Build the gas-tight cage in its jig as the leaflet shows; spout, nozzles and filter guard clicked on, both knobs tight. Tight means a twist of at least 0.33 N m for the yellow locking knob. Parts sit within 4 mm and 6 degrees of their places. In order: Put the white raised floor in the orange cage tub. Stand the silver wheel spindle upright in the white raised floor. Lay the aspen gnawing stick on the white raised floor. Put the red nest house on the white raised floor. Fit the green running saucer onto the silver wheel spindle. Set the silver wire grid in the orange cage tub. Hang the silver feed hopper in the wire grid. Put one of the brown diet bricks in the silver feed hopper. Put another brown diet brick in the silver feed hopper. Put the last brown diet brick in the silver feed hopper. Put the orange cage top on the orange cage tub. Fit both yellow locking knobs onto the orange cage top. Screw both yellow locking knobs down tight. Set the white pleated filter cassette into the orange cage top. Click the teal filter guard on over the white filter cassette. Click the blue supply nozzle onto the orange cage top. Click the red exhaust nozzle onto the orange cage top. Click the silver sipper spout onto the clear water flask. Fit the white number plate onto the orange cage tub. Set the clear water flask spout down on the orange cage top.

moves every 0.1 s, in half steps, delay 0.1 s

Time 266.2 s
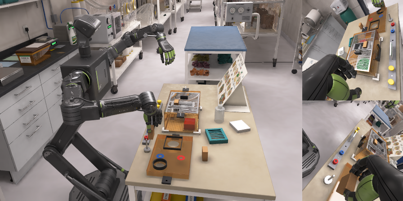C526 R489670530500600501517499598040t515521624i521575625m504576626r487570621l472572609e419621487 L516638673500600501453499588031t515476625i521430626m504430625r488430622l472427609e456616743

B526543502
B521535501
B513522500
hold
hold
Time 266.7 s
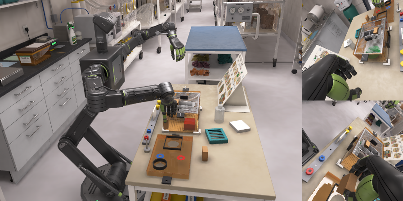C526 R508670550499600500517500599040t515520624i521575625m504576625r487570621l472572609e434621504 L534640694499600500452500588031t515476625i521430626m504430625r488430622l472427609e471616760

hold
hold
hold
hold
hold
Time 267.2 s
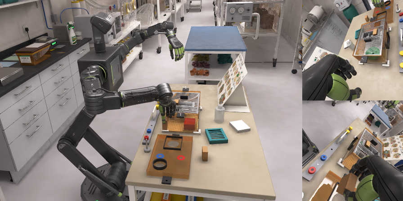C526 R506670548500600501517499599040t515520624i521575625m504576625r487570621l472572609e434621504 L532639692499600500452499588031t515476625i521430626m504430625r488430622l472427609e470616759

hold
hold
hold
R506486513
R514472531
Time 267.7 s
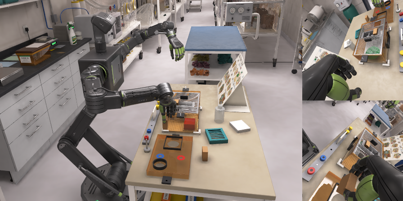C526 R506670548500600501517499599040t515520624i521575625m504576625r487570621l472572609e434621504 L532639692499600500452499588031t515476625i521430626m504430625r488430622l472427609e470616760

R526460558
R538452581500502500500
R545452596502502499500e570474530
R547456600502502499500e574470537
R548462603e580472547
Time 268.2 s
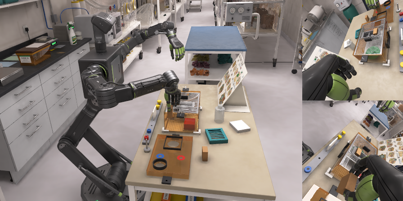C526 R515661565500600501518499598040t515520624i521575625m504576625r487570621l472572609e447617508 L532639692499600500452499588031t515476625i521430626m504430625r488430622l472427609e471616760

R550468603502502499500e578476553
R551476604e577480560
R548488603502502499500e575486565
R545512596e569496566
R539532583e556508558
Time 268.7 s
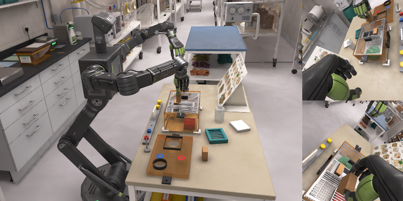C526 R529654593499600502519498598040t515520624i521575625m504576625r487570621l472572609e468611523 L532639692499600500452499588031t515476625i521430626m504430625r488430622l472427609e470616760

R524542553502502499500t502515497
R507538521
R498524501
R497506497501500497500
hold
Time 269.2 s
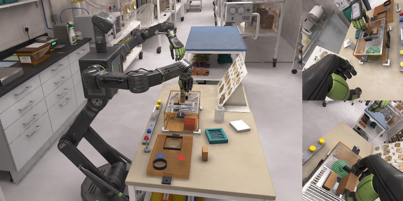C526 R535663606499600502520498598040t515520624i521575625m504575625r487570621l472572609e477614532 L533639692499600500452500588031t515476625i521430626m504430625r488430622l472427609e470616760

hold
R497508499
R497516499502498499500
R499520498
R499520498
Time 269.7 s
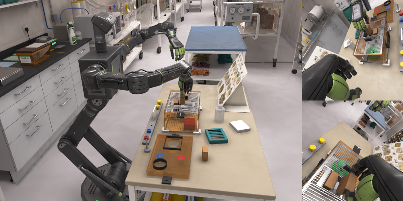C526 R535665606500600503519497598040t515520624i521575625m504575625r487570621l472572609e477615531 L533639693499600500452500588031t515476625i521430626m504430625r488430622l472427609e470616760

R497520499
R497522499
R498526496
R497530497e503508503
R497528499
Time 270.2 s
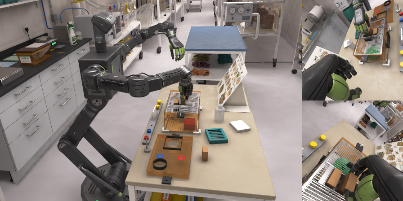C526 R536672606500600503519497598040t515520624i521575625m504575625r487570621l472572609e477619531 L532639692499600500452500588031t515476625i521430626m504430625r488430622l472427609e470616760

R497522499
R497512499
hold
hold
hold
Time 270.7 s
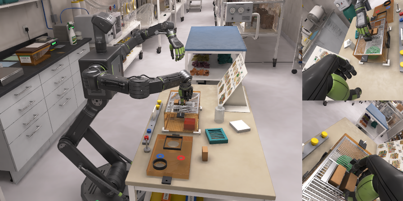C526 R536677606500600503519497598040t515520624i521575625m504575625r487570621l472572609e477621531 L533639692499600500452500588031t515476625i521430626m504430625r488430622l472427609e470616760

hold
R497498497
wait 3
Rt500508499i500495499m500497499
Rt501500500i500499500m500499500
Rt500498500i500502500m500502500r500502500l500502500
Rt500496500i500504500m500504500r500505500l500505500
Rt500493500i500508500m500508500r500512500l501510500
Rt500492500i500507500r500511500
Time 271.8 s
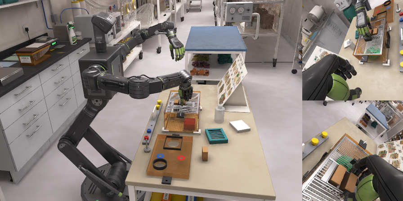C526 R536677606500600503519497598046t516517624i521578625m504578625r487573621l472575610e477621531 L532639692499600500452500588031t515476625i521430626m504430625r488430622l472427609e470616760

Rt500495500i500503500m500503500l500507500
Rl500504500
R497490497
R497474497
R499458494500504500500
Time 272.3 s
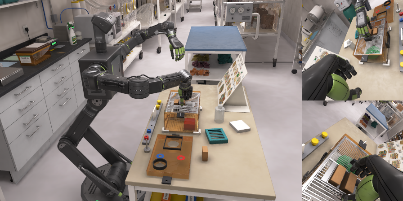C526 R535675606500600503519497598057t515511624i521583625m504583625r487582621l473585610e477620531 L533639692499600500452500588031t515476625i521430626m504430625r488430622l472427609e470616760

R501446488500510500500
R503450472500526500500t500498500i500502500m500502500r500504500l500503500
R507464451498548501500e464458468
R508478435499560503500e455456463
R509484432501562502500e458460469
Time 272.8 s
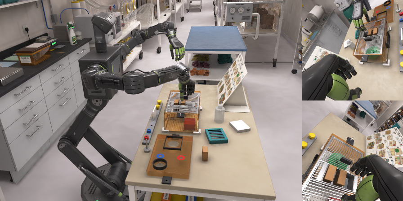C526 R537665598500600502544498590060t515509624i521584625m504584625r487586621l472588610e472613527 L533639692499600500452500588031t515476625i521430626m504430625r488430622l472427609e470616760

R509490437500560500500
R509494441498558501500
R510498443498556501500
R509500446500554500500
R509500446501554502500e481472497
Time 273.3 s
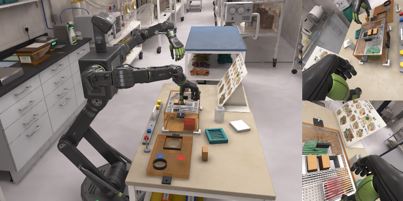C526 R540663582500600502584499554061t515509624i521585625m504585625r487586621l473588610e462603520 L532639692499600500452500588031t515476625i521430626m504430625r488430622l472427609e470616760

R508500444499554503500
R508502444498556501500
R509504441498558501500
R511506436498562501500
R511508432498568501500e506510499
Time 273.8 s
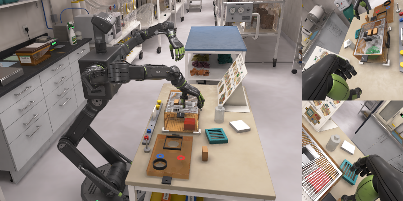C526 R543665564500600501600500498061t515509624i521585625m504585625r487586621l473588610e458598520 L532639692499600500452500588031t515476625i521430626m504430625r488430622l472427609e471616760

R512510429500572500500e512512503
R512512424500574500500e518504512
R513514422498574501500e523500518
R512516424498576501500e530512519
R512520424498576501500e534528518
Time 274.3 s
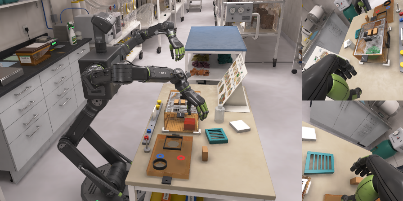C526 R547669544500600501576501435061t515509624i521585625m504585625r487586621l473588610e463600522 L532639692499600500452500588031t515476625i521430626m504430625r488430622l472427609e470616760

R512524423498576501500
R512528423499574503500
R512532424498574501500
R511542427498574501500
R510552430498570501500e552550549
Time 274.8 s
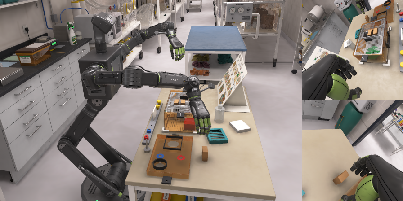C526 R550676526499600501523501403061t515509624i521585625m504585625r487586621l473588610e472607528 L532639692499600500452500588031t515476625i521430626m504430625r488430622l472427609e470616760

R508554444499554498500
R504548465499532498500
R499536483497516499500
hold
R497500499500500500500
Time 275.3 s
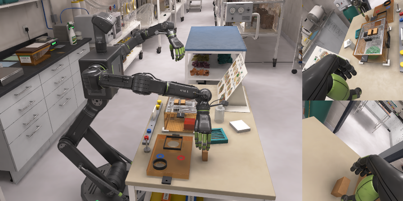C526 R552688515500600500487500401061t515509624i521585625m504585625r487586621l473588610e481619537 L533639692499600500452499588031t515476625i521430626m504430625r488430622l472427609e470616760

hold
hold
R499520503
R499540503499502498500
R499542503
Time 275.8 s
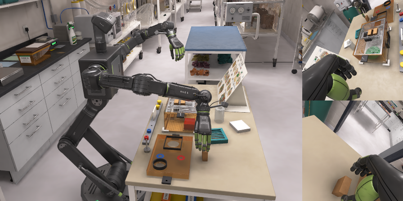C526 R552693516500600500487500401061t515509624i521585625m504585625r487586621l473588610e482622538 L532639692499600500452500588031t515476625i521430626m504430625r488430622l472427609e470616760

R498530501
R497516499
hold
hold
Rt500507500i500494500m500494500r500494500l500496500
Rt500513500i500488500m500488500r500488500l500490500
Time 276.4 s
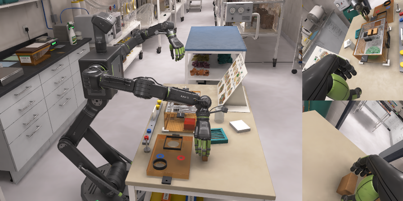C526 R553697516500600500486500401061t515509624i521585625m504585625r487586621l473588610e483625538 L532639692499600500452500588031t515476625i521430626m504430625r488430622l472427609e470616760

Ri500488500m500488500r500488500l500490499
Rt500505500i500498500m500499500r500494500
Rt500509498i499498499m500500499r500498500l500497500
Rt501516497i499495499m500499499
Ri499493499m501496499
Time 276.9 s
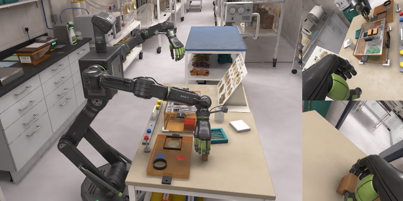C526 R553697516500600500486500401044t515518624i521577625m504577626r487574621l473577609e483625538 L532639692499600500452500588031t515476625i521430626m504430625r488430622l472427609e470616760

Rt501515497i500489498m501493498r500497500l500497500
Ri500488498m501492498r500496500
Rl500497500
Rm500493499
hold
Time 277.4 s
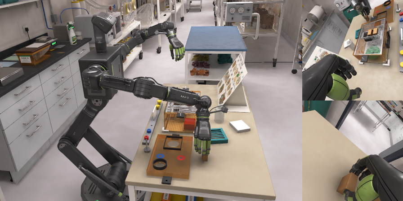C526 R553697516500600500486500401040t516521624i521576625m504576625r487571621l473573609e482625538 L532639692499600500452500588031t515476625i521430626m504430625r488430622l472427609e470616760

hold
R497480499
R496460502500496500500
R495432513502484499500e485448481
R494416531502470499500
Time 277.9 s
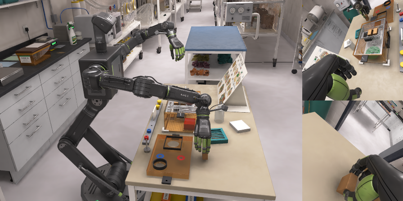C526 R553693516500600500487500401040t516521624i521575625m504576625r487570621l473572610e482622537 L533639692499600500452499588031t515476625i521430626m504430625r488430622l472427609e470616760

R492412550500452500500
R491420563500436500500
R491430568500430500500
R489440568501428502500e459456472
R489446568501428502500e463464477
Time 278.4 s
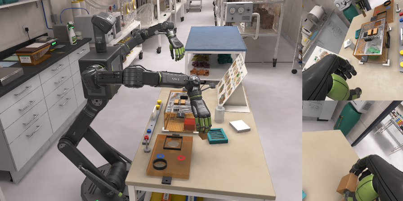C526 R551672530500600500534500406040t516521624i521575625m504576625r487570621l473572610e471606528 L532639692499600500452500588031t515476625i521430626m504430625r488430622l472427609e470616760

R491450568503430501500e464474479
R492454569502430499500e469486479
R490458570502428499500e472488482
R489460568502428499500
R490464566501430502500
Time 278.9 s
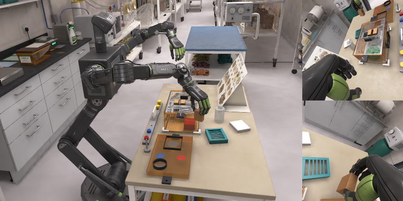C526 R549660549500600500585500448040t516521624i521575625m504576625r487570621l473572610e462599522 L532639692499600500452500588031t515476625i521430626m504430625r488430622l472427609e470616760

R492468565501432502500
R493472562502434499500
R492476561502438499500
R490478557502440499500e508506503
R492480556502440499500e515506509
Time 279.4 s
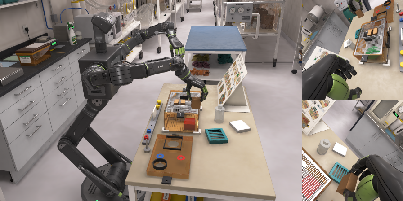C526 R547652567499600500600501508040t516521624i521575625m504576625r487570621l473572610e460600520 L533639692499600500452500588031t515476625i521430626m504430625r488430622l472427609e470616760

R491484554500442500500
R491488554501442502500
R493490553503442501500
R494494555502442499500
R493498558499440498500
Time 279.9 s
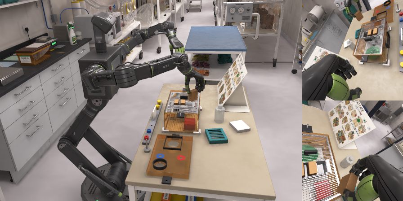C526 R546648584499600500577501563040t516521624i521575625m504576625r487570621l473572610e468605524 L533639692499600500452500588031t515476625i521430626m504430625r488430622l472427609e470616760

R492506561500438500500e542524536
R490516561500436500500e546526543
R490538557502438499500e546540543
R492558550502446499500e543548542
R494558531500466500500e529538531
